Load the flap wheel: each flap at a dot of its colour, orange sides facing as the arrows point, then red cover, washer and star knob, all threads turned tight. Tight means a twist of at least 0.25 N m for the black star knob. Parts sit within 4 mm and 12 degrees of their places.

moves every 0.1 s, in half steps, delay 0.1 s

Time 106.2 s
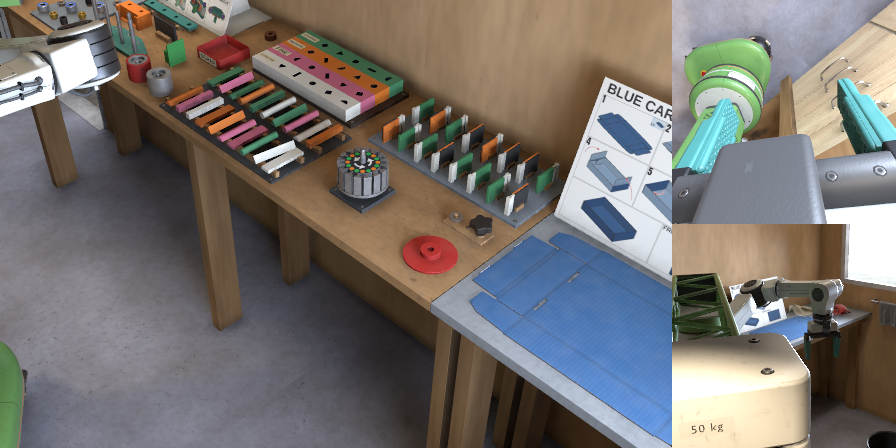C539 R344711506500600500519500402094e400666565

hold
R500496500
R500486500e500486500
R500472500e500472500
R498460499e500460500
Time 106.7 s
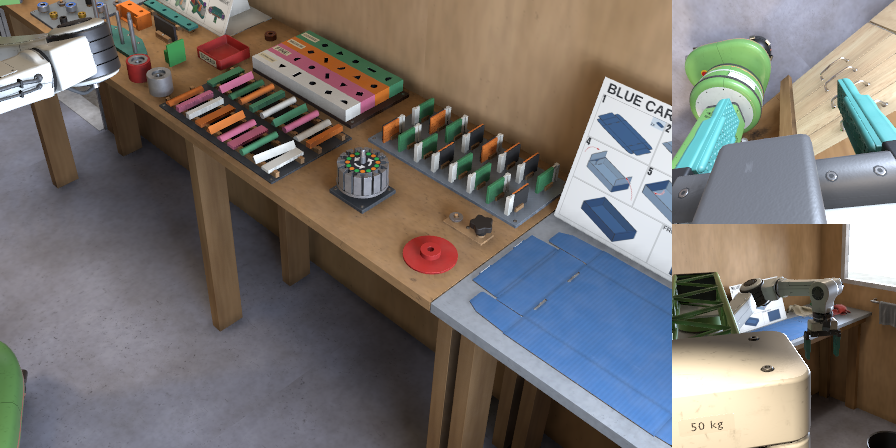C539 R344709506500600500519500402094e400665565

R500450500e498456499
R499446502e498452499
R499448502e500452500
R500454500e500454500
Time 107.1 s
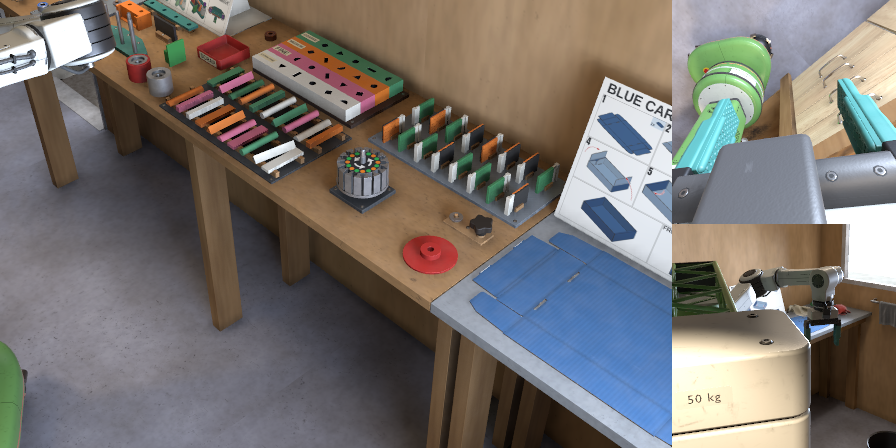C539 R344699506500600500519500402094e400656565

R500458500e500456500
R500456500e500456500
R500456500e500456500
R498454499e500456500
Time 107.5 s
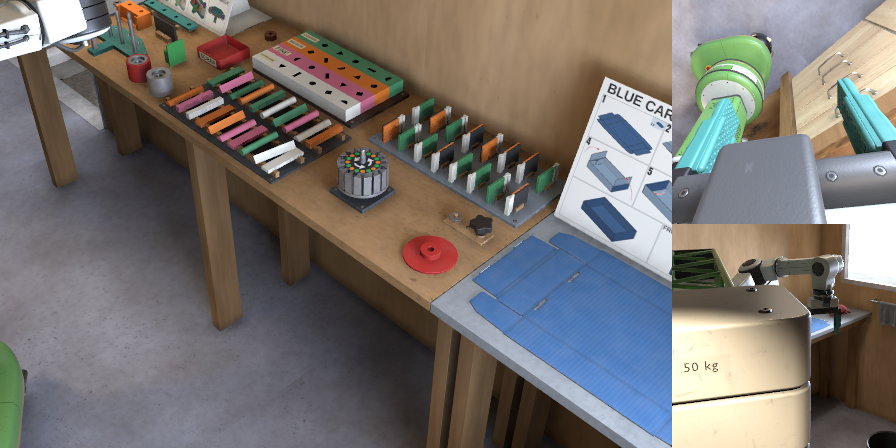C539 R344689506500600500519500402094e400646565

R500458500e500458500
R500458500e500458500
R500460500e500458500
R498460499e500460500
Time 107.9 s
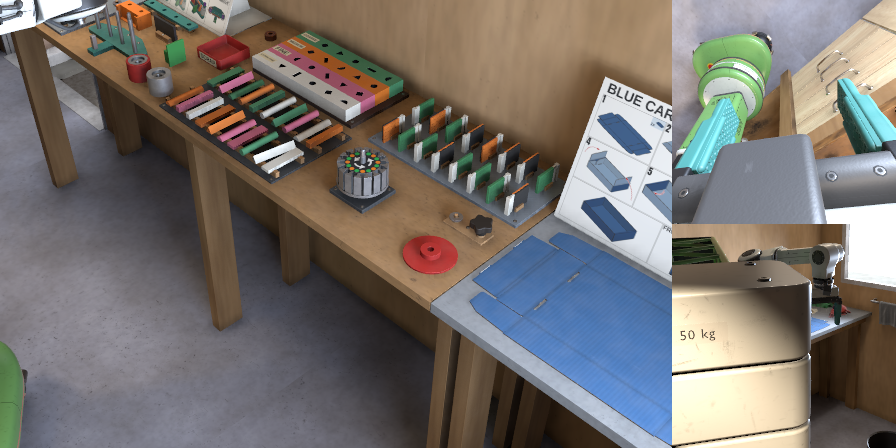C539 R344680506500600500519500402094e400637565

R499468502e501466498
R500482500e503476500
hold
R500500500
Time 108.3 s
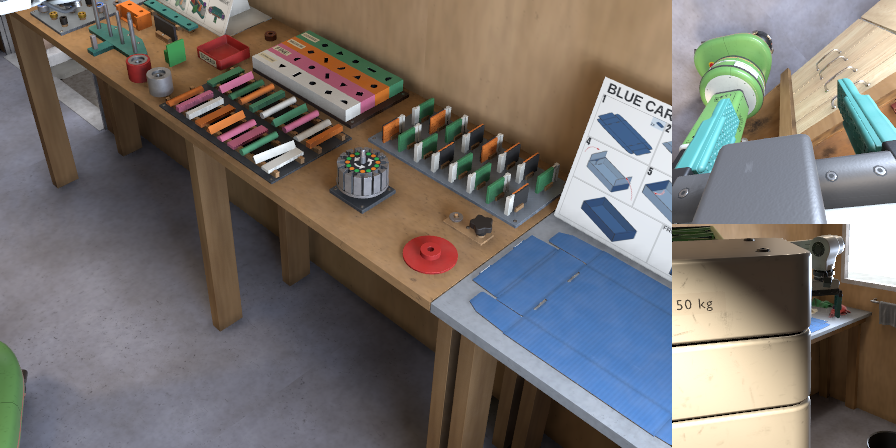C539 R344675506500600500519500402094e400630565

hold
hold
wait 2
B502498501
B504493503
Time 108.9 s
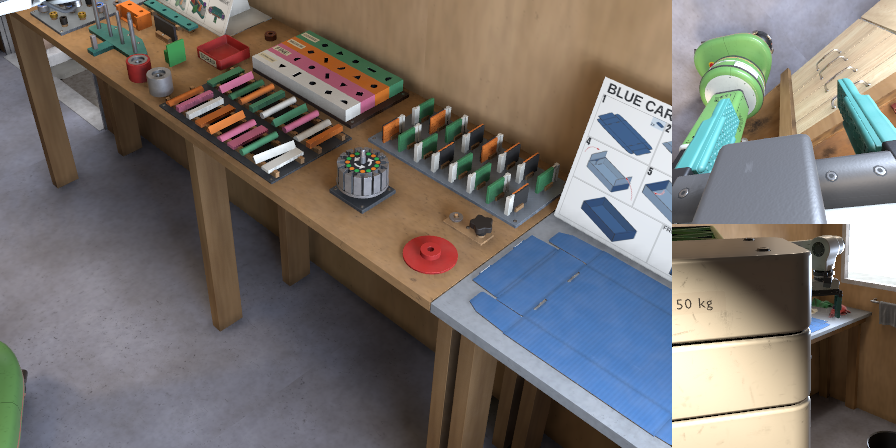C539 R344675506500600500519500402094e400630565

B507488506
B511483509
B514479511
B517475513
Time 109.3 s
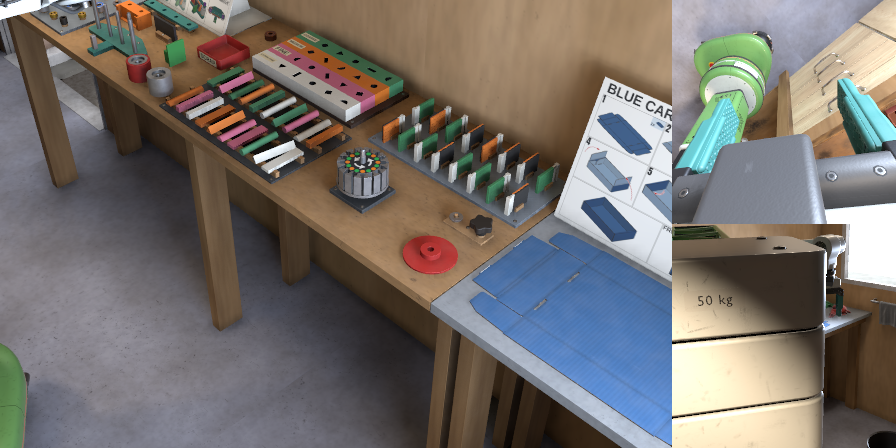C539 R349675504500600500521500402094e405630564

B519470515
B522466517
B525462519
B528458521
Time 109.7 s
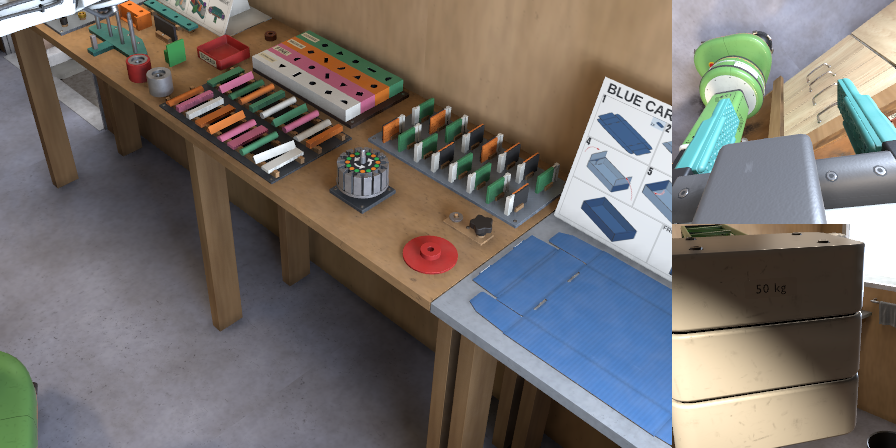C539 R364675498500600500525500403094e416630560

B530455523
B532452525
B534449526
B536447527
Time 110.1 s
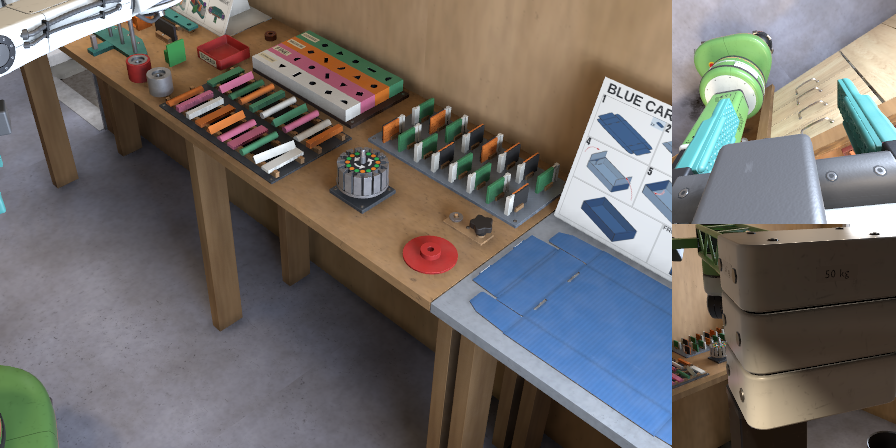C539 R387675490500600500532500405094e435630556

B537445529
B538443530
B540441530
B541440530
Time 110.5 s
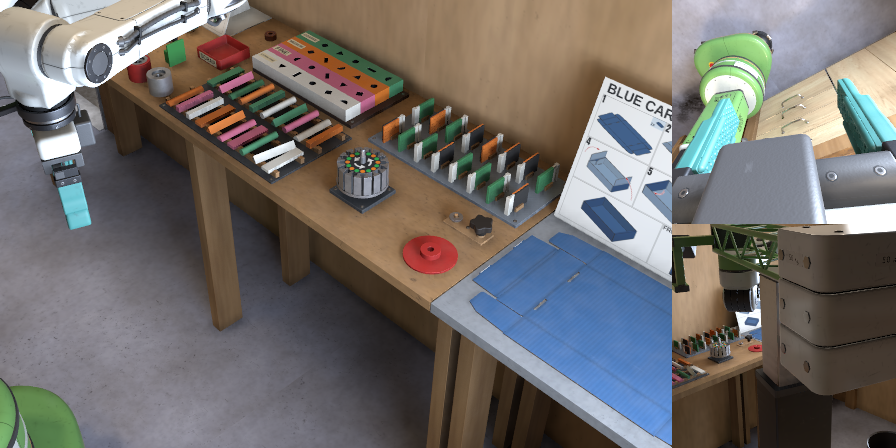C539 R416675483500600500540500408094e458630553

B541440531
B540440531
B540440531
B540440531
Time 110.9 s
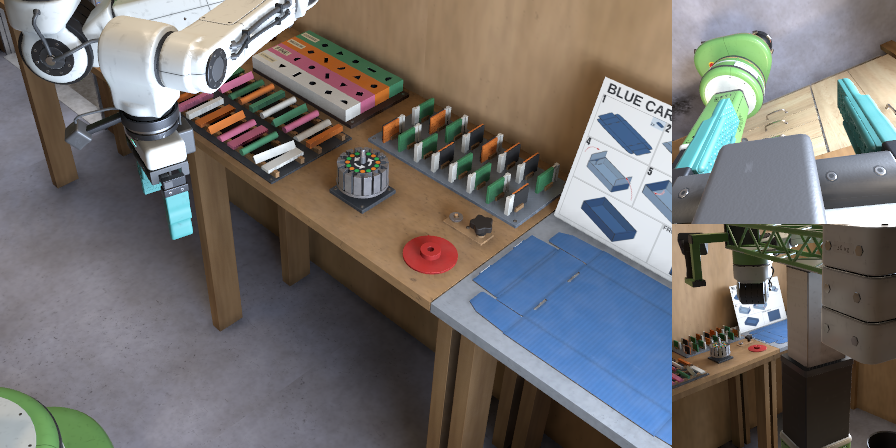C539 R448675478500600500548500413094e484630551

B540441530
B539443529
B538444529
B537446528
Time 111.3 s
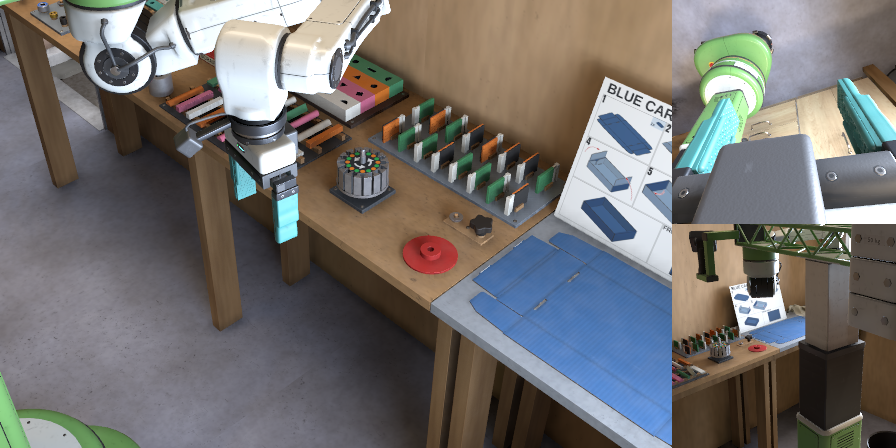C539 R481675476500600500556500417094e509630552

B535448527
B533451525
B530454524
B528457522
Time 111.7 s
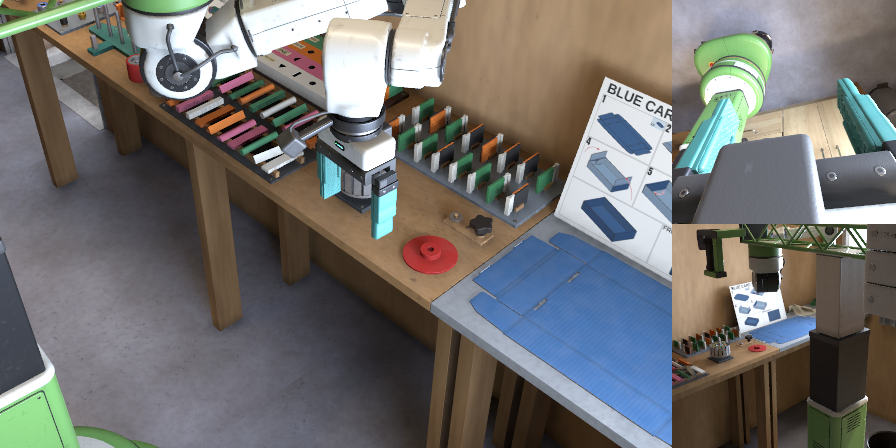C539 R509675477500600500563500422094e531630555

B526461520
B524465518
B521468516
B518472514
